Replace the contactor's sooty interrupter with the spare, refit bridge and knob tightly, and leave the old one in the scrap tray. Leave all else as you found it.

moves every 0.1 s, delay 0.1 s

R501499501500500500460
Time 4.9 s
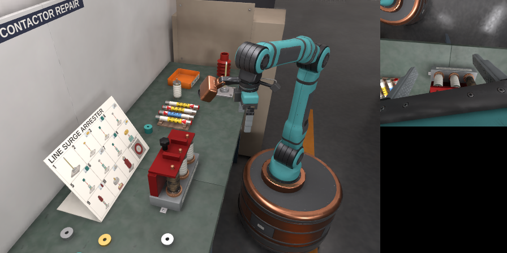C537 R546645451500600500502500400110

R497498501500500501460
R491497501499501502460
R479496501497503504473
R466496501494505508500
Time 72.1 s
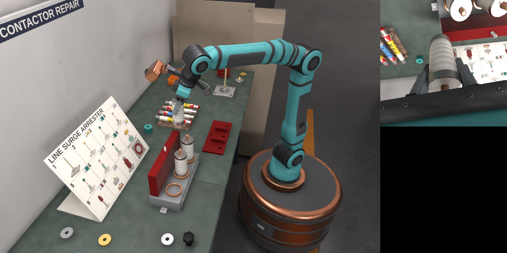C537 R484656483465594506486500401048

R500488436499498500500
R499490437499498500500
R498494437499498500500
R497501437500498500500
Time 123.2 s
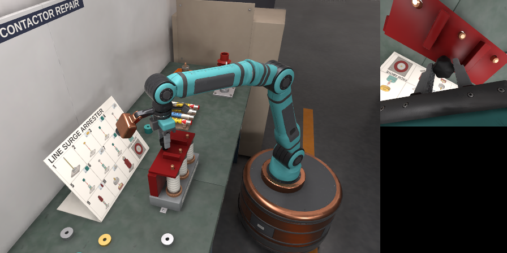C537 R474672452500600500540500408037

R501499501499565499500
R501499501499565500500
R501499501499565500500
R501499501499566500500
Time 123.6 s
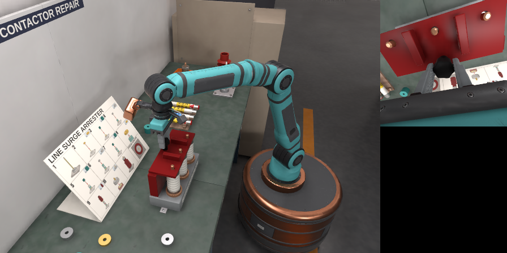C537 R474672452500600500450500414037

R501499501499564500500
R501499501499555500500
R501499501499544500500
R501499501499538500500
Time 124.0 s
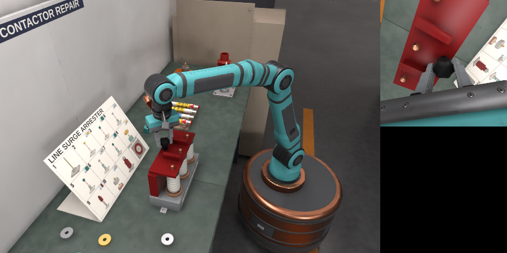C537 R474672452500600500405500468037

R501499501500534500500
R501499501500524500500
R501498501500513500500
hold
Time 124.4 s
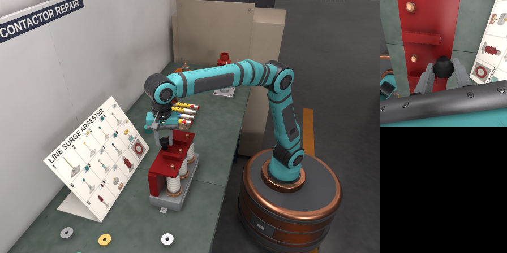C537 R474672452500600500400500496037

hold
hold
R501498501500502500520
hold
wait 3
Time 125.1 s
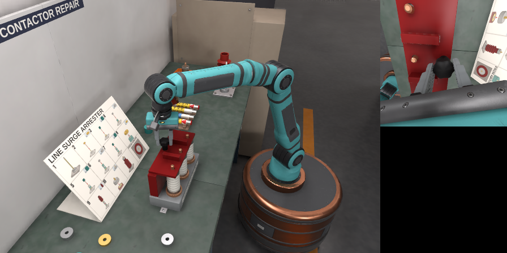C537 R474672452500600500400500498055

hold
R501495501
R501488501
R503477502499498501500
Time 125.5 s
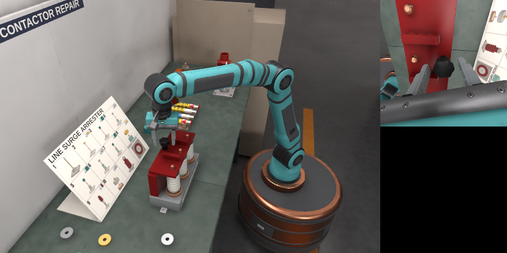C537 R474671452500600500400500499056

R505467504498494503500
R510462507497489506540
R515463510496484508540
R520468512496481510540
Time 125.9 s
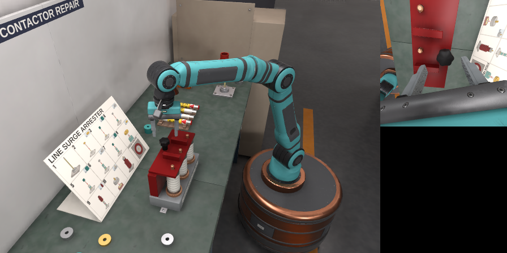C537 R476660453496600497401496490079

R522474514497480511520
R524478515497481511500
R525480516497481511500
R527481517498482511500
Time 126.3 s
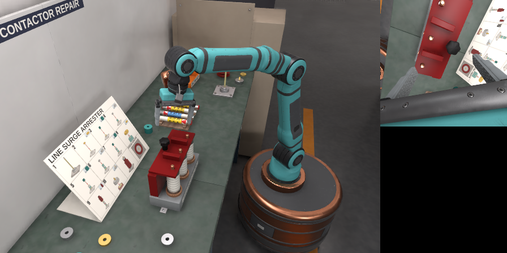C537 R484651458484598490408482466110

R528482517499482512500
R526484516499485510500
R521488513499489507500
R513492509500494504500
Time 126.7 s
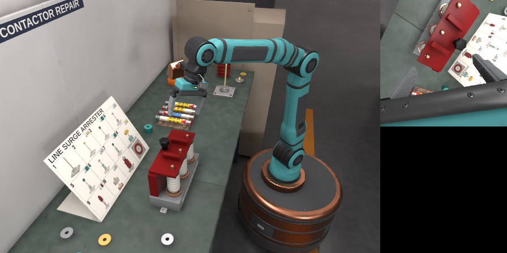C537 R494645464474595484421469447110

hold
R503498502
hold
hold
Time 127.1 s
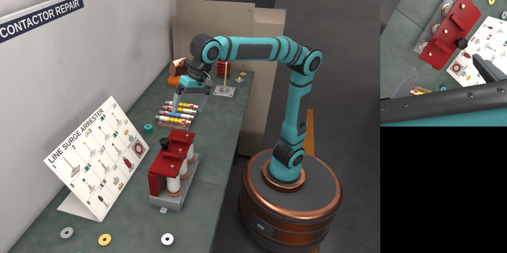C537 R496644465473595484423468445110

hold
R501498501
hold
hold
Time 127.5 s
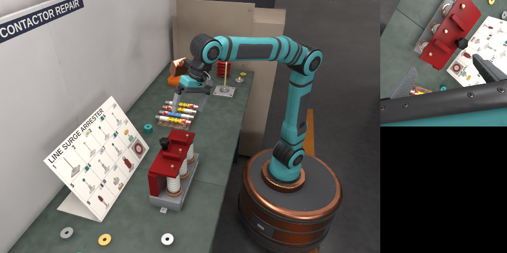C537 R496644465473595484423468445110

hold
hold
hold
hold
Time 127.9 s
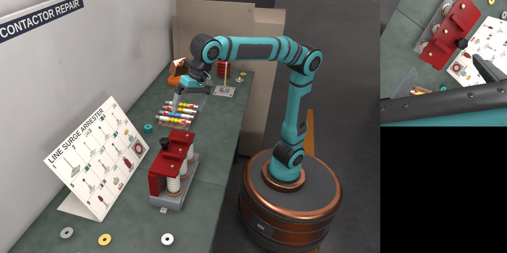C537 R496644465473595484423468445110

done
